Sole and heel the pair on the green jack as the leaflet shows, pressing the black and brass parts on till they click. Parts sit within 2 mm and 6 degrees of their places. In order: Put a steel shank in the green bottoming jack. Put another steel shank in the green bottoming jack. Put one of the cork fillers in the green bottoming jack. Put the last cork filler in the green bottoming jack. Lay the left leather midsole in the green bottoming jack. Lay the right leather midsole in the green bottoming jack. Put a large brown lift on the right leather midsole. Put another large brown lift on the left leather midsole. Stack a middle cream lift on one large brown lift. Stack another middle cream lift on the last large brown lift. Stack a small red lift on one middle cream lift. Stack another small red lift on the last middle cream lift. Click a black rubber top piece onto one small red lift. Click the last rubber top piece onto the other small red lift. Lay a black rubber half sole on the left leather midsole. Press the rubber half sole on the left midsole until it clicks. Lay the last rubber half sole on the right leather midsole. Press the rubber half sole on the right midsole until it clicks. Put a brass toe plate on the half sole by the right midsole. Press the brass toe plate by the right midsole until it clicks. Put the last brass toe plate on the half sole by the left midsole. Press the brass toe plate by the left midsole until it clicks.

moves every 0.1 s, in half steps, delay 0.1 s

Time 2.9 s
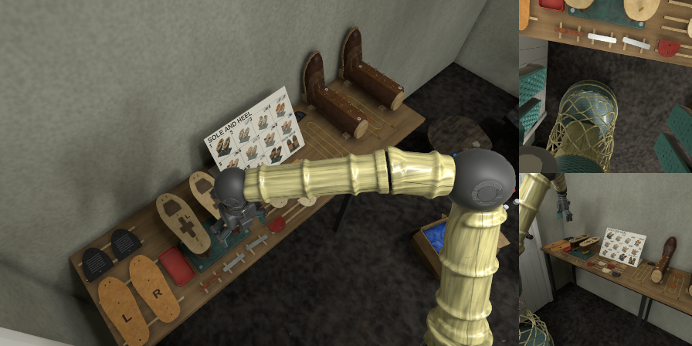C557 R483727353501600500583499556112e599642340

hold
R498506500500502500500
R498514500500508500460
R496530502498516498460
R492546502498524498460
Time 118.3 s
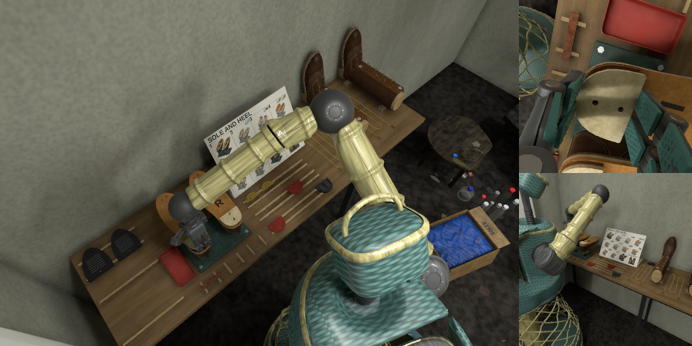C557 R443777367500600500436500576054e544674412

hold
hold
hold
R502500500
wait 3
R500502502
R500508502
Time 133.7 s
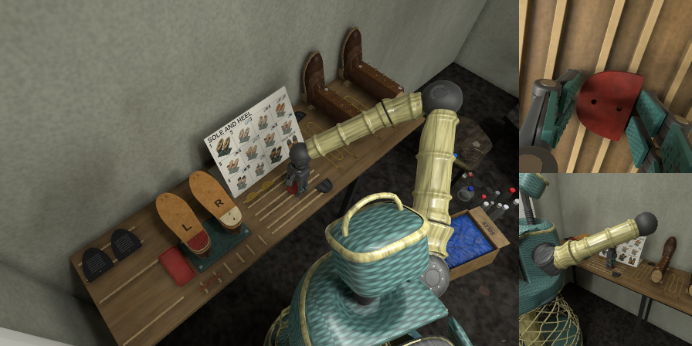C557 R533820441500600500435500576052e634699446

hold
hold
hold
R500486500
R498468498e510490494
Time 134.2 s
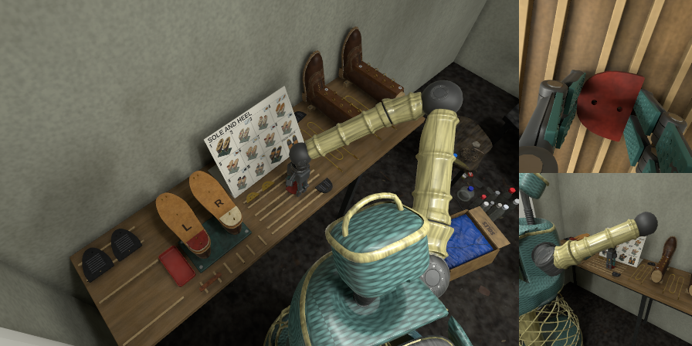C557 R533820441500600500435500576052e635698445

R488444489e505478488
R473428479e491464484
R454424464e469458485
R438430451e451458488
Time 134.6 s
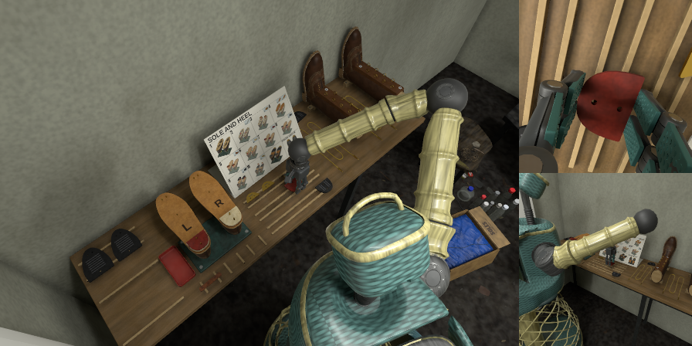C557 R530810439500600500435500576052e635694443

R432436443e439458489
R429438441e437460487
R429438441e437462485
R429440441e435464483
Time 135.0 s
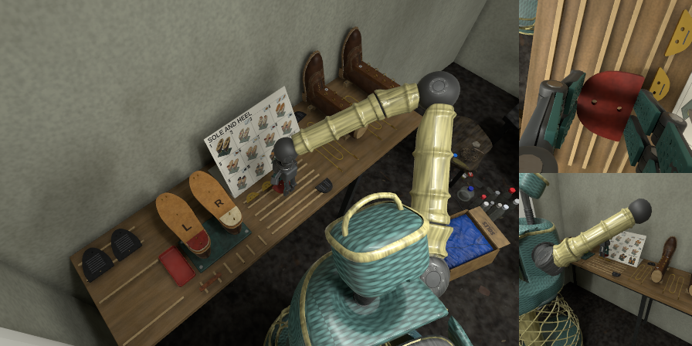C557 R514793426500600500435500576052e619683439

R427440441e433466483
R427444439e431468481
R427448439e429468477
R425452437e427470475
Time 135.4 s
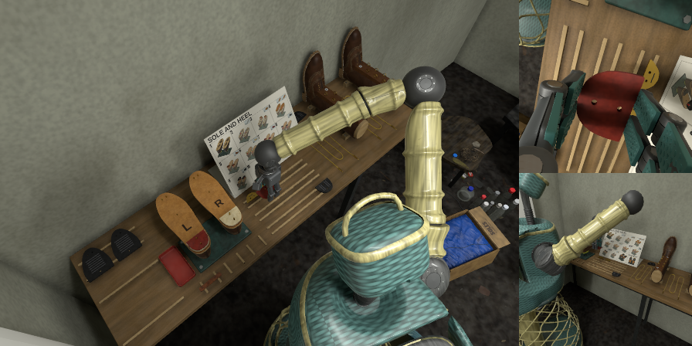C557 R499781414500600500435500576052e604675435

R421456435e423476475
R421462433498500500500e419480473
R421472435e419484473
R425484439e419488473
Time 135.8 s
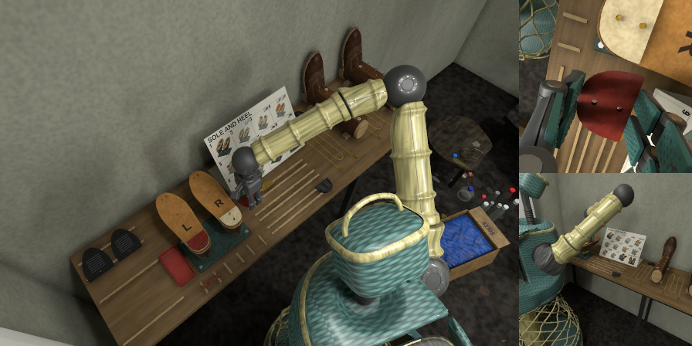C557 R482772400501600500435500576052e587670429

R442508450e431498481
R461528466e448508490
R479532485e468512499
R494526496e486510505
